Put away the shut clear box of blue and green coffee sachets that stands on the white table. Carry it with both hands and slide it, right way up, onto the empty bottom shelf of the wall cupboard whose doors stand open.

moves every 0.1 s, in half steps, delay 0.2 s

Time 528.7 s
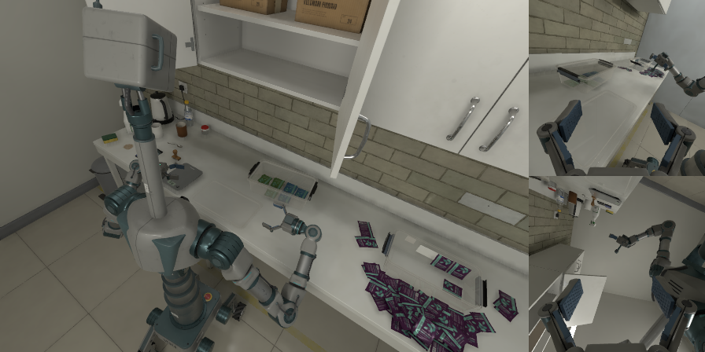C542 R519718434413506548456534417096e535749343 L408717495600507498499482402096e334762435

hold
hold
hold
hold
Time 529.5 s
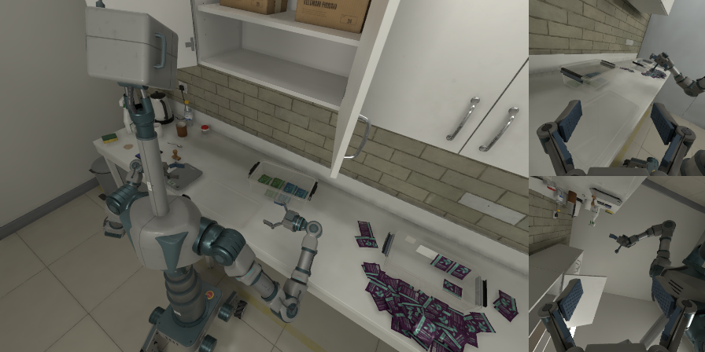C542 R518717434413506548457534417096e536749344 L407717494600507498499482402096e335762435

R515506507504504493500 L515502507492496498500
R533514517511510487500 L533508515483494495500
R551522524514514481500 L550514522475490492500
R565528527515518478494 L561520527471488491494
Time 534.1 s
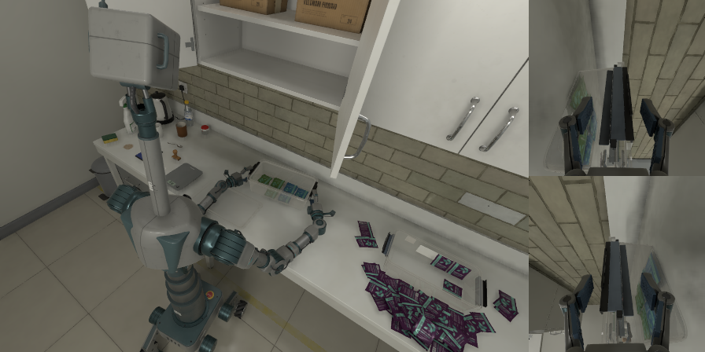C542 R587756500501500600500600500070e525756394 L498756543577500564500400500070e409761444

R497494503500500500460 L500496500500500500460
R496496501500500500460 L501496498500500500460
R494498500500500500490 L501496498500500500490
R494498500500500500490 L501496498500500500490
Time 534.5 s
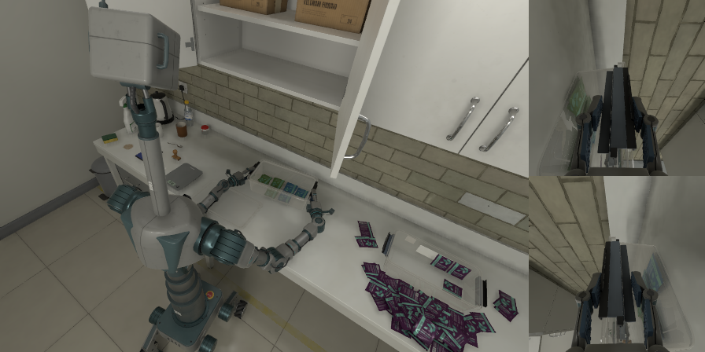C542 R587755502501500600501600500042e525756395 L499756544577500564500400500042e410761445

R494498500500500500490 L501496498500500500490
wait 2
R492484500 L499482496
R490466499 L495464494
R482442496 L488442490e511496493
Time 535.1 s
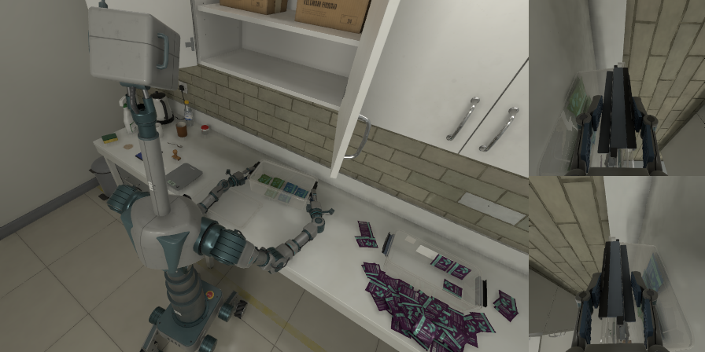C542 R586755502501500600500600500042e525756395 L499755544577501564501400500042e411761444

R471428491 L478428485501502498500e502500494
R456418488 L462418482e494504494
R444414484 L452414479e481510500
R436416482 L445416476e474512502
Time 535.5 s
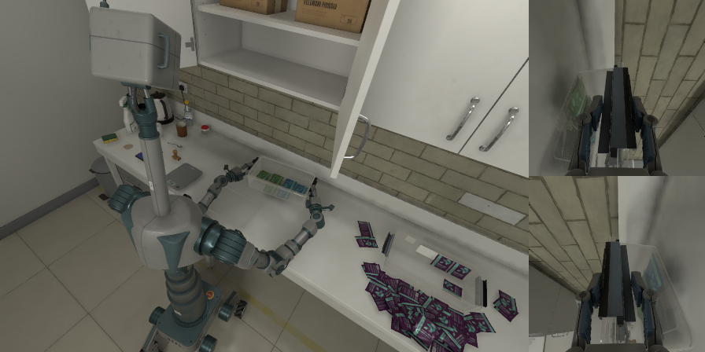C542 R581742500502501600500600499042e525758390 L494742542577501564501400500042e412761441

R432420483 L441420473501500496500e482508498
R428424482502496501500 L439422473e489506494
R424426480 L436426471e477508505
R422430480502494501500e487508502 L434428471501500496500e465510516
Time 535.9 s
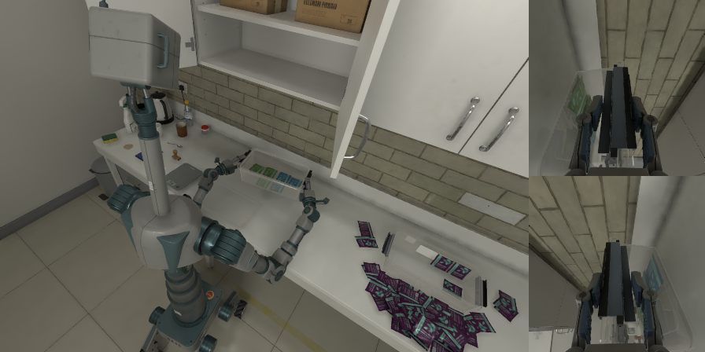C542 R568725496502501600500600499042e524760384 L481726538577501564502400500042e408763440

R422430482e487506508 L433428473e472506516
R420432481e488504511 L431430472501500496500e481502515
R418434480500494500500e489502513 L432430470e484500516
R418436480 L430432470e485498520
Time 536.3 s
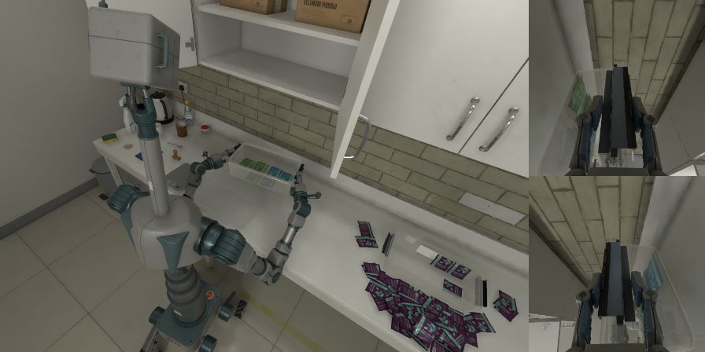C542 R553711491501500600500600500042e520762385 L465712532576501565502400500042e401765443

R416436480 L430432470501500496500e483494526
R414434479 L430432470e484492531
R414434479 L432432470501500496500e484488537
R420440481 L436436471
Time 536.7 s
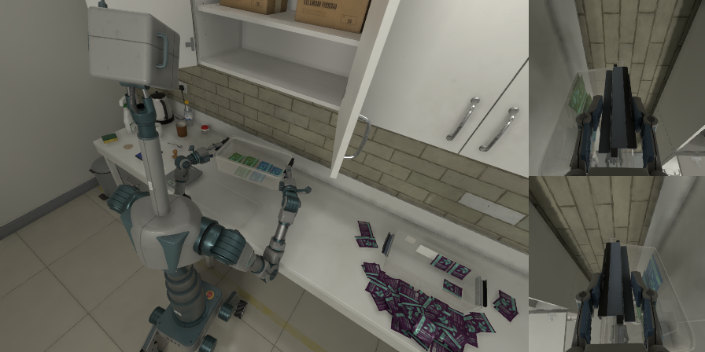C542 R538698486501501600500600499042e518762389 L449699527576502565502400500042e396764449

R426444483 L441440473
R440454485 L457452478
R453464489 L470462482
R470478495 L487476488
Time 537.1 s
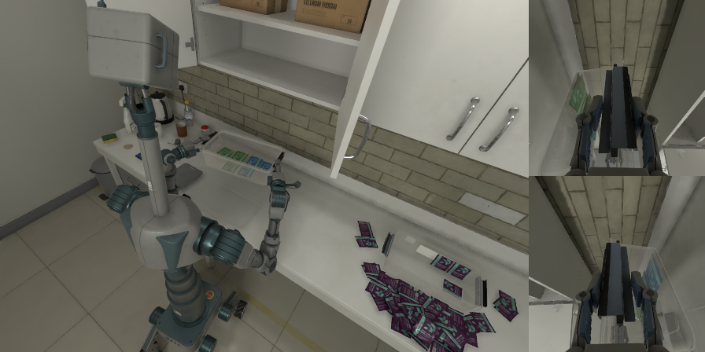C542 R524687482501500600500600499042e517760397 L435688522576502565502400500042e392761458

hold
R487496500
hold
L506492494
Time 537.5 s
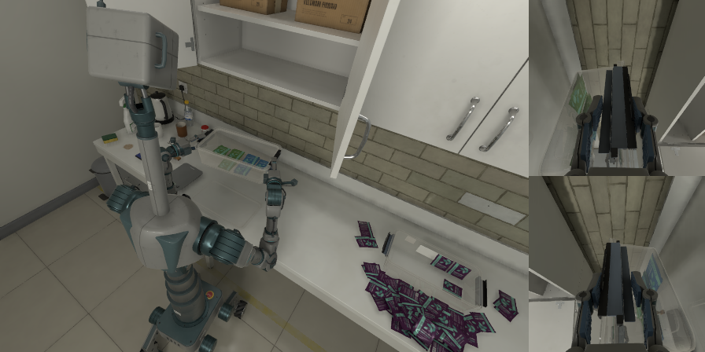C542 R522685481501500600500600500042e518759398 L433685521575502566502400500042e391760460

R487488500e497492503 L506484494e508494496
R489476501e497480503 L506472494e504482493
R488462498e496466501 L507460492e503470490
R488454498e496458501 L505452491e503460490
R487446500e499452504 L506444494e506454495
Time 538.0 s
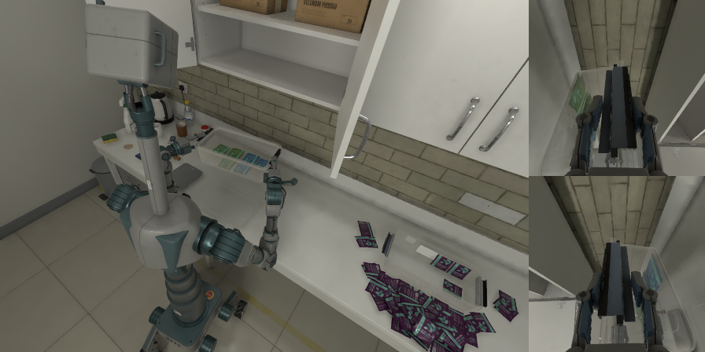C542 R522682481501500600500600500042e517755399 L433682521575502566502400500042e390755461

R489442501500494500500e502448507 L508440494e506450500
R489450501e497454501 L508446494e504456495
R489456501e494458498 L506452494e504460489
R489454501e496458501 L506452494e506460489
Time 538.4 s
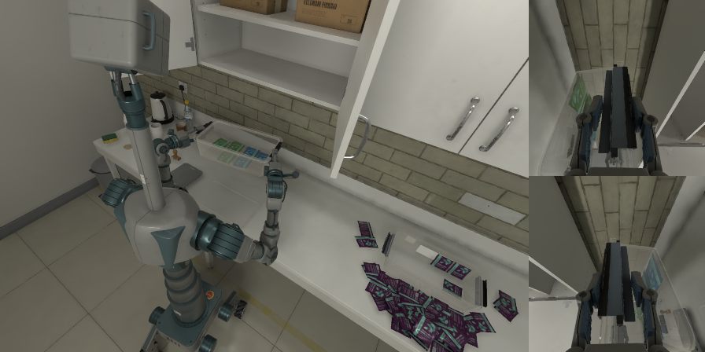C542 R522670481500500600501600500042e517744399 L433671521575501566502400500042e390744461

R489454501e497456501 L506452494e505460491
R489458501e496458499 L508454494e504462489
R489460501e495460496 L508456494e504462489
R489456501e496458501 L506456494e506462489
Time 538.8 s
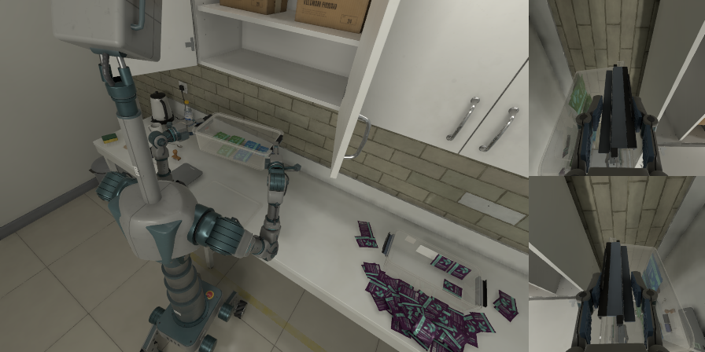C542 R521661481500500600501600500042e516734399 L433661521575501566502400500042e390734461

R489456503e497458501 L506454494e505462491
R489458503e496460501 L506456494e503462490
R489458501e496460501 L508454494e504460493
R489460501e494462500 L508456494e505464491
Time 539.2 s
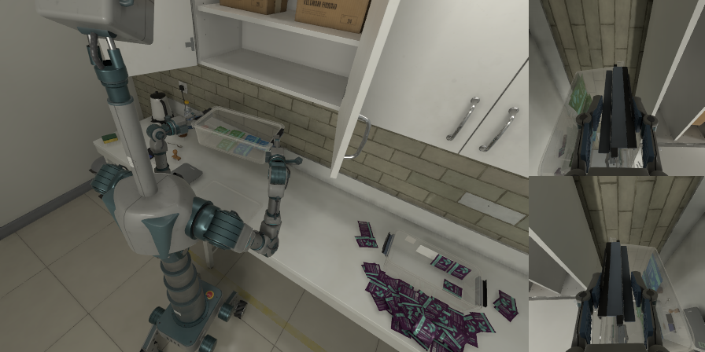C542 R522652481500500600501600500042e516725398 L433652521575502566502400500042e389725460

R489468501e491466495 L506466494e501468484
R489480501e492478493 L506478494e502482482
Le504494489
hold
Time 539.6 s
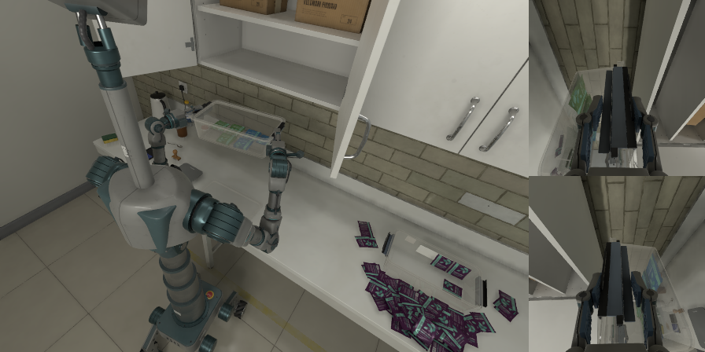C542 R522645481500500600501600500042e514718397 L433645521575501566502400500042e388718458

hold
hold
hold
B501502497
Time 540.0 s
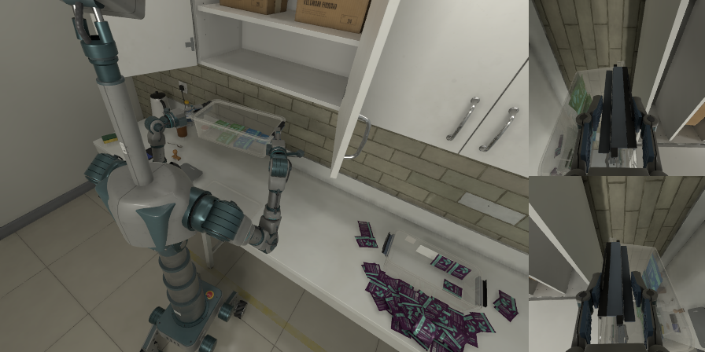C542 R522645481500500600501600500042e514718397 L433645521575502566502400500042e388718457

B505509484
R489496503 B511518466
L502496501499502496500 B515526453
B516528450
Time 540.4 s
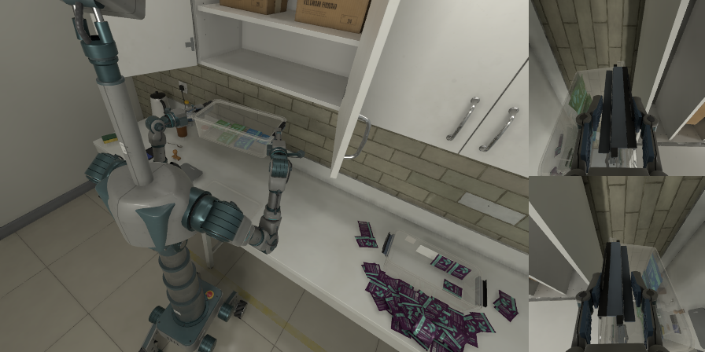C542 R524645478503500600500600500042e512718396 L437644522577502563503400499042e390718463

B513524458
B508514474
hold
hold
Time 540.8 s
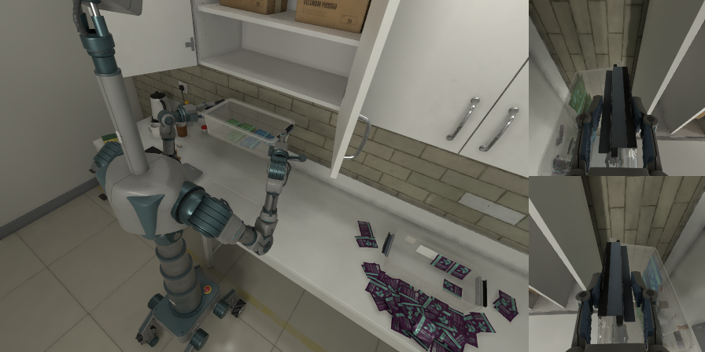C542 R527645477517500599501600499042e506718394 L446646532585502552502400500042e393718476

hold
hold
hold
hold
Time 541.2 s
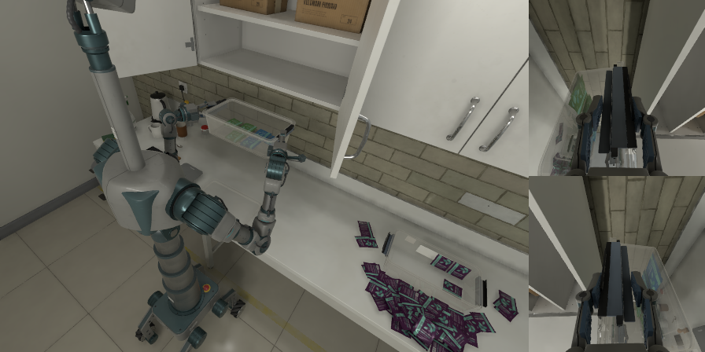C542 R529645475517500599501600500042e508718393 L449645530585502552502400499042e394718475

hold
hold
hold
hold
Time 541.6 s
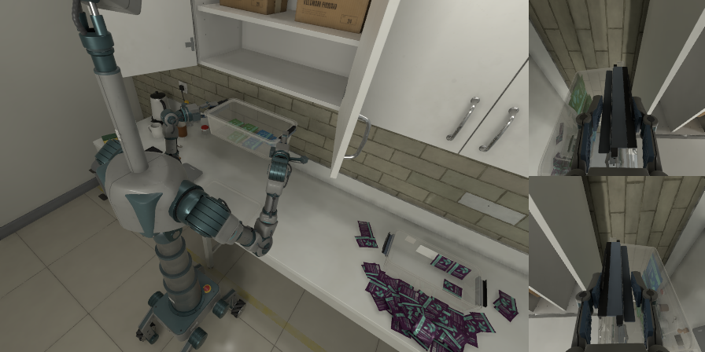C542 R529645475517500599500600500042e507718394 L449645531585502552502400499042e393718476

R484478491 L500476481
R477456480 L493454468
R469434471 L487430462
R466416468502498501500 L484416459
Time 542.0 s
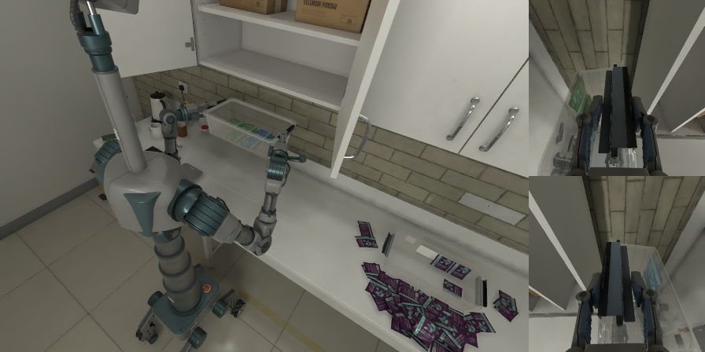C542 R528642474517500599501600500042e509716396 L447642530585502552502400500042e395716479

R465402470 L484404464
R468396475502498501500 L489396469499504496500e520412577
R472392483502500501500 L495392477e484402589
R476390488 L499392483501506496500e459396590
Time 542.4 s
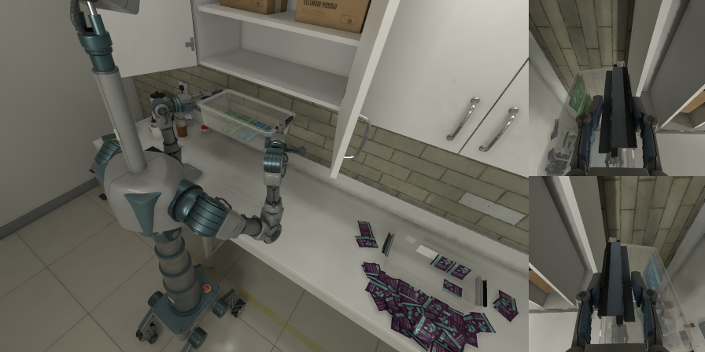C542 R523624467518500598501600499042e521700407 L443625523586502552502400500042e399700495

R477388495502498501500 L503392490e462394574
R482388498502498501500e540384525 L506392495501506496500e469392557
R486388504e539386508 L509390499e487396540
R494390511e535392496 L514390502
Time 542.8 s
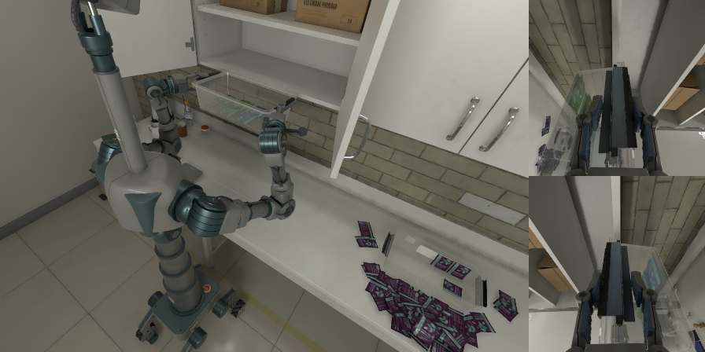C542 R521602465521501598501600499042e532674416 L442602522587502550501400500042e390675512

R509398526e518410502 L526400517
R522414543e500434513 L540414533
R536446566e490470518 L552444556
R545476583503498503500e488498517 L559476573
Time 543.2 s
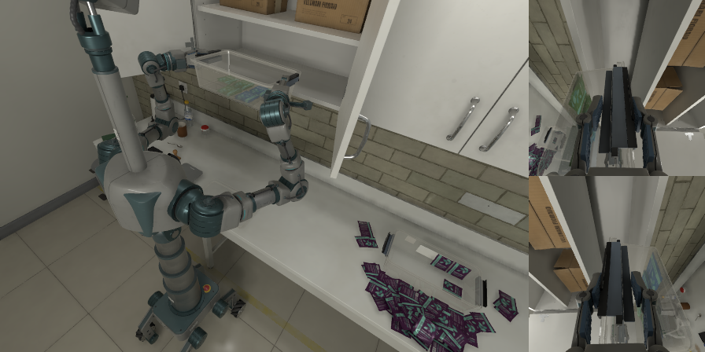C542 R523580469521501598501600499042e536653416 L445581527587502549501400501042e393655516

R550498589e486514519 L563498579
R550508587e486516517 L563508579
R547514584e483516520 L561514574
R546518580e483514520 L557516571
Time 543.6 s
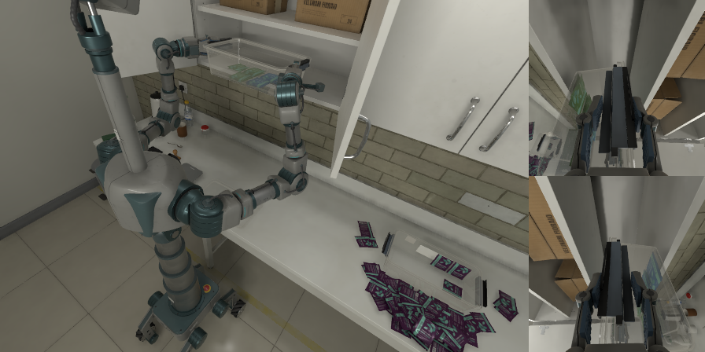C542 R535576486521501598501600499042e534653419 L457577544587502548502400500042e397654515

R542518572 L554518563
R538518566 L549516557
R532512558 L543510551
R529506553 L537504547
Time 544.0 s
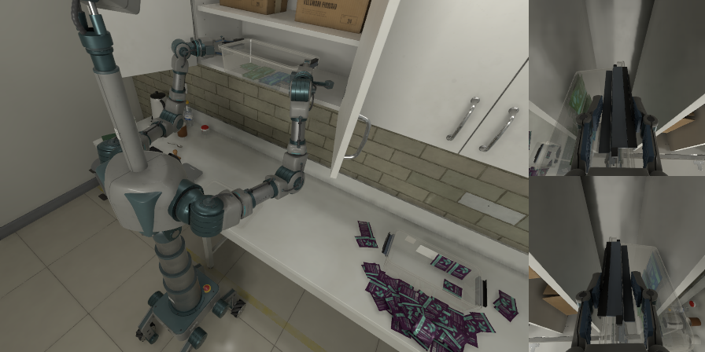C542 R547581503520501598501600499042e532654422 L469582561588501548502400500042e400654514

R528500551 L536500545
R528500551501498503500 L536500545
R526500550 L535498542
R527500548 L535498542
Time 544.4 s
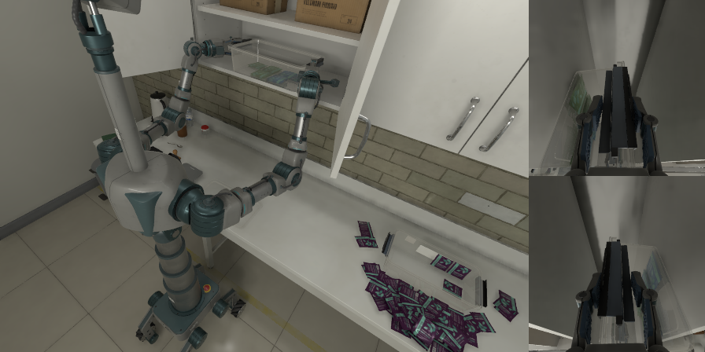C542 R555583516520500598502600500042e530651425 L478584573588501548501400499042e403649513

R522500543 L530498537498498499500
R516500535 L525498529
R511500524 L517498520
R505500516 L513498511
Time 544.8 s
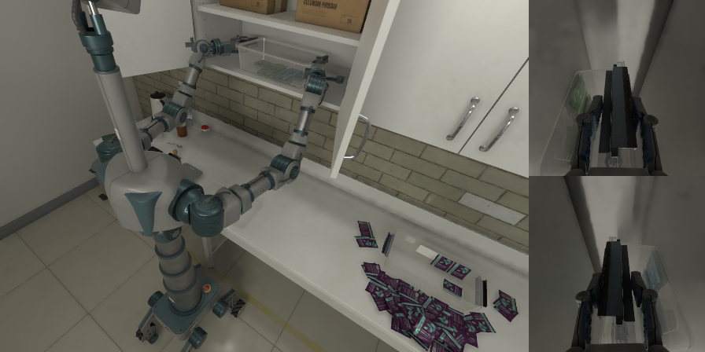C542 R561583526520499598502600501042e527645428 L484584583588500548501400499042e405641512

R501500509 L508498502
hold
hold
R496500501499500504513 L501498496498500499513
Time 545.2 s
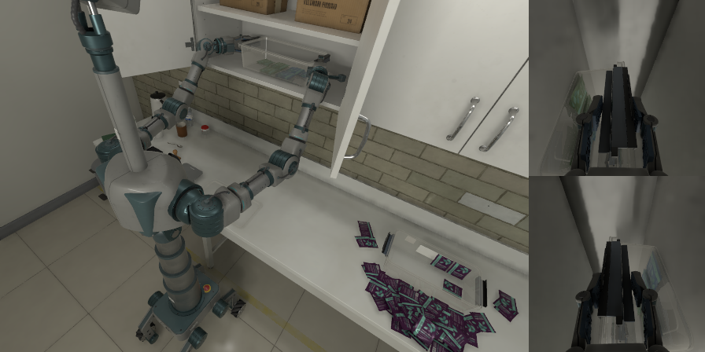C542 R563583529520499598502600501042e526643429 L486584586588500548501400499042e406638511

hold
hold
R497500497
R497498495499498502515 L497498495500500500515
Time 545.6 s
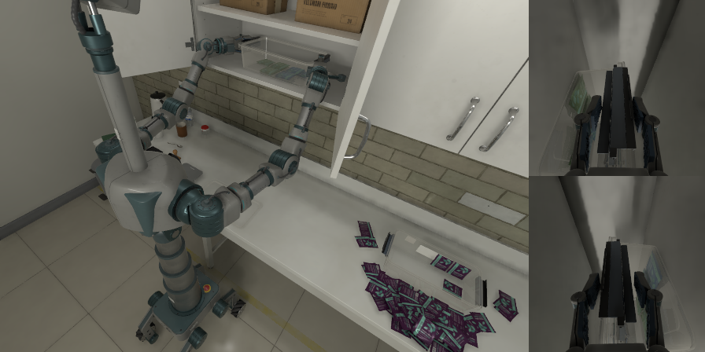C542 R563583529520500598501600500055e526643429 L487584586588500548501400499056e406638511

R498498487 L488496492
R496496472 L475496486
R480496452 L463496463
R462494434 L454498439
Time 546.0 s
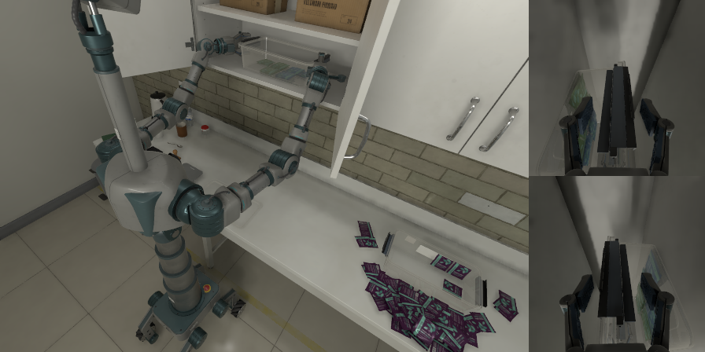C542 R563583528519500598500600500070e527644428 L485584586588500548501400500070e405640512

R449496421e520546475 L447498421e483560507
R442498412500500500500e522544471 L442498411e482558505
R438500409500500500500 L439498407500502500500e478552504
R438498411 L441500408
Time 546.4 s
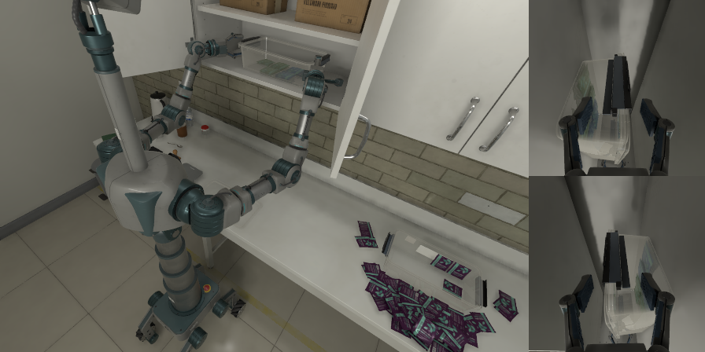C542 R555583513520500598500600500070e532654423 L475584572587500549500400500070e400654514

R442498417 L443500415
R446500424 L449500423
R459500439 L460500439
R470500457 L472500456
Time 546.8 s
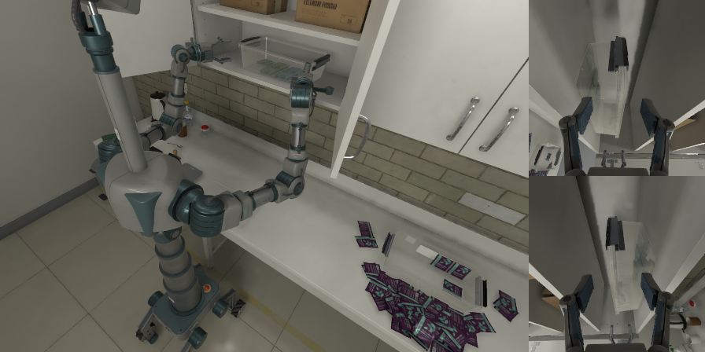C542 R542584494520500598500600500070e534661418 L462585554587500549500400499070e395661515

R484498478 L485498474
R494498492
hold
hold
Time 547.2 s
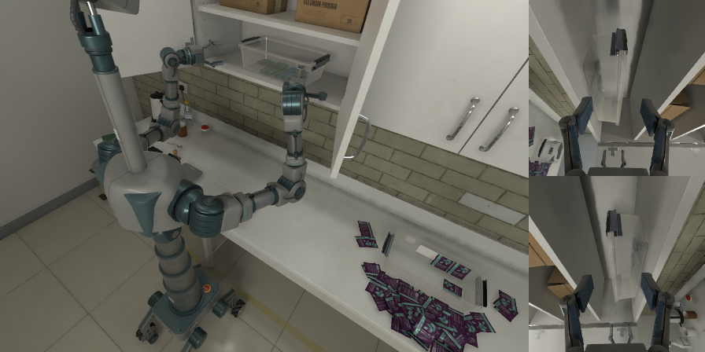C542 R537585486520500598500600500070e535661417 L457585546587500549500400499070e393662515

hold
hold
hold
hold
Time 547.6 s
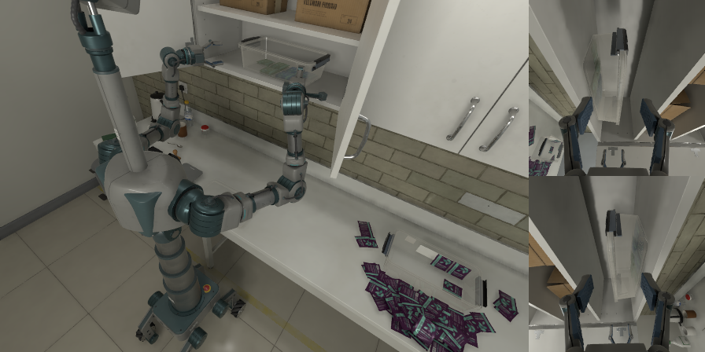C542 R537585486519500598500600500070e535661417 L457585546588500548501400500070e393662515

hold
hold
hold
hold
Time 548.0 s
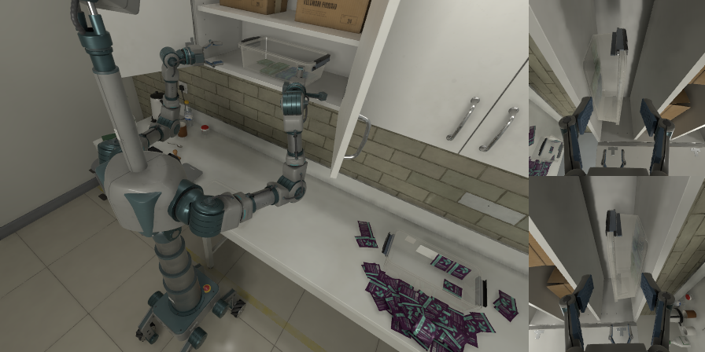C542 R537585486519500598500600500070e535661417 L457585546588500548501400500070e393662515

hold
hold
hold
hold
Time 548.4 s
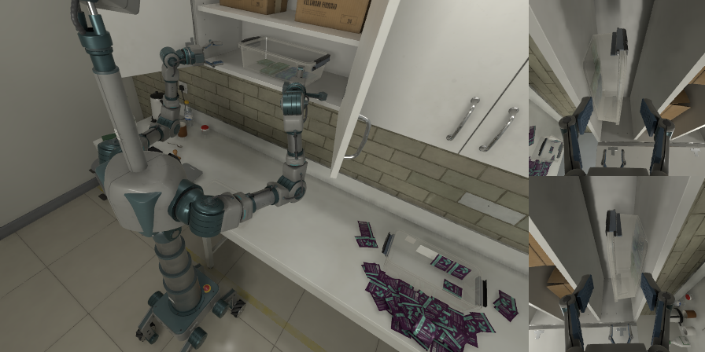C542 R537585486519500598500600500070e535661417 L457585546588500548501400500070e393662515

done
